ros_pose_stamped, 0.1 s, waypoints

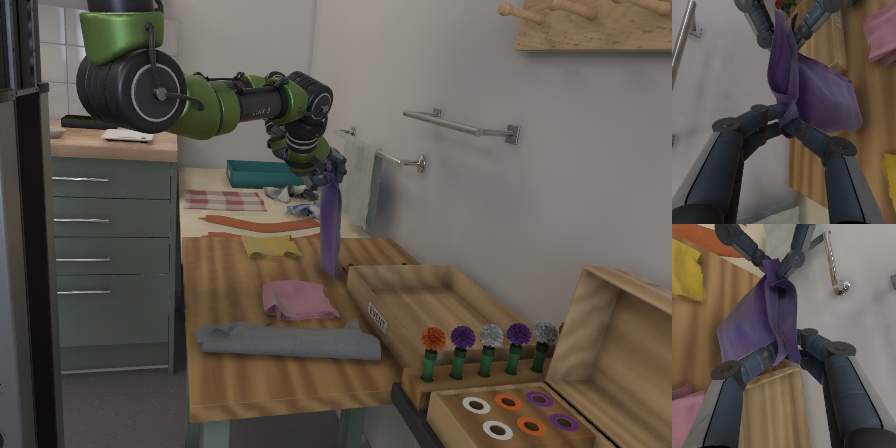R 473 163 233, 63 59 -50, 63 0 78, 0, tips 0 -5 142, 12 7 146, -12 6 145. L 472 259 232, 67 -60 -43, -54 1 -84, 0, tips 0 5 143, 12 -6 145, -12 -7 145. Camera 199 -919 455, 25 93 -28, 97 -23 10
right_pose: {position: {x: 0.4728, y: 0.1633, z: 0.2329}, orientation: {x: 0.513, y: 0.700, z: 0.489, w: 0.093}}
right_gripper: {position: 0.0000}
right_thumb: {thumb_x: 0.0000, thumb_y: -0.0048, thumb_z: 0.1420}
right_index: {index_x: 0.0115, index_y: 0.0074, index_z: 0.1456}
right_middle: {middle_x: -0.0115, middle_y: 0.0056, middle_z: 0.1446}
left_pose: {position: {x: 0.4719, y: 0.2594, z: 0.2321}, orientation: {x: -0.478, y: 0.698, z: -0.517, w: 0.128}}
left_gripper: {position: 0.0000}
left_thumb: {thumb_x: 0.0000, thumb_y: 0.0052, thumb_z: 0.1425}
left_index: {index_x: 0.0115, index_y: -0.0064, index_z: 0.1448}
left_middle: {middle_x: -0.0115, middle_y: -0.0071, middle_z: 0.1447}

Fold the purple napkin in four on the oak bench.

right_pose: {position: {x: 0.4586, y: 0.1628, z: 0.2201}, orientation: {x: 0.512, y: 0.700, z: 0.489, w: 0.093}}
right_thumb: {thumb_x: 0.0000, thumb_y: 0.0041, thumb_z: 0.1377}
right_index: {index_x: 0.0115, index_y: -0.0018, index_z: 0.1409}
right_middle: {middle_x: -0.0115, middle_y: -0.0014, middle_z: 0.1413}
left_pose: {position: {x: 0.4588, y: 0.2597, z: 0.2196}, orientation: {x: -0.478, y: 0.698, z: -0.517, w: 0.129}}
left_gripper: {position: 0.0003}
left_thumb: {thumb_x: 0.0000, thumb_y: -0.0049, thumb_z: 0.1374}
left_index: {index_x: 0.0115, index_y: 0.0024, index_z: 0.1409}
left_middle: {middle_x: -0.0115, middle_y: 0.0016, middle_z: 0.1410}
